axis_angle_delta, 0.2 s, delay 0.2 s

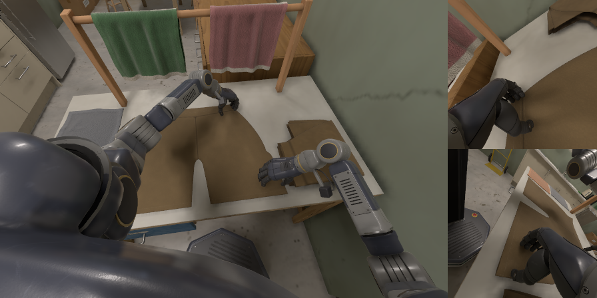R 385 -55 821, 0 0 -100, -34 94 0, 55, tips 15 12 124, 21 82 126, 4 82 125, -12 83 122, -27 84 109. L 662 231 821, 0 0 -100, -82 58 0, 54, tips 15 -12 124, 21 -82 125, 4 -82 125, -12 -82 122, -27 -84 109. Base. Head 22 58. Camera 98 26 1438, 49 20 -85, 37 -93 0

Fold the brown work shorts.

right position: 0.0 0.1 -0.2; gripper: 5.5; thumb: 0.0 0.0 0.0; index: 0.0 0.0 0.0; middle: 0.0 0.0 0.0; ring: 0.0 0.0 0.0; little: 0.0 0.0 0.0
left position: 0.0 0.0 -0.6; gripper: 5.5; thumb: 0.0 0.0 0.0; index: 0.0 0.0 0.0; middle: 0.0 0.0 0.0; ring: 0.0 0.0 0.0; little: 0.0 -0.1 0.0
base: 0.0 0.0 0.0
head: -0.2 -0.1
